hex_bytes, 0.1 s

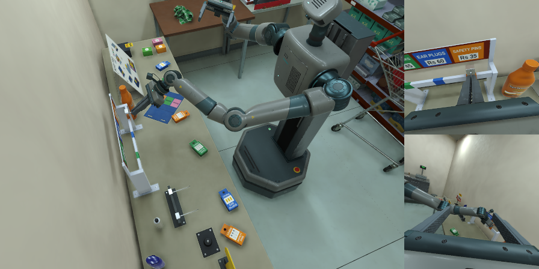R 53 618 1106, -25 7 -97, -95 -22 23, 128. L -334 870 756, -77 58 -28, -34 0 94, 3. Base. Camera 1093, 0 81 58, 100 0 0

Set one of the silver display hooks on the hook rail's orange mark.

8008008008008008000007DD7FB819800800800FF3800800800
